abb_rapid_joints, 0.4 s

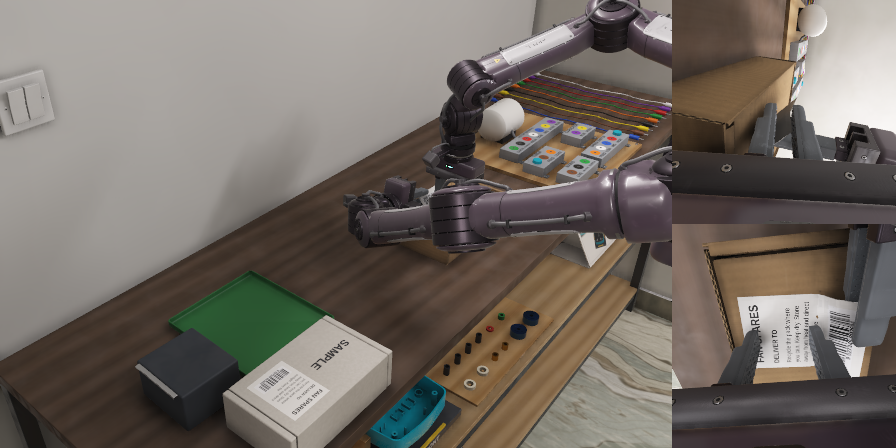R joints 100 16 -119 75 -66 14 63, 562 -100 84, 2 0 -100, 100 -5 2, 47. L joints 69 11 -113 40 18 56 -9, 626 -83 94, -1 -97 -23, 0 -23 97, 14. Torso joints 746. Base. Camera -23 1028 823, 53 -66 -53, -79 -62 -1
T_ROB_R: MoveAbsJ [100.0,16.4,-118.8,75.4,-66.1,14.4,62.5], vmax, fine, tool0;
T_ROB_R: g_MoveTo 46.6;
T_ROB_L: MoveAbsJ [69.2,11.3,-112.5,40.0,17.9,55.5,-9.0], vmax, fine, tool0;
T_ROB_L: g_MoveTo 13.6;
Set_torso [746.3];
Set_base [0.0,0.0,0.0];

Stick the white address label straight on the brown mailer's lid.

T_ROB_R: MoveAbsJ [99.1,15.8,-119.2,74.1,-65.8,14.9,62.0], vmax, fine, tool0;
T_ROB_R: g_MoveTo 46.8;
T_ROB_L: MoveAbsJ [70.4,16.0,-112.8,43.4,18.3,57.0,-9.1], vmax, fine, tool0;
T_ROB_L: g_MoveTo 49.8;
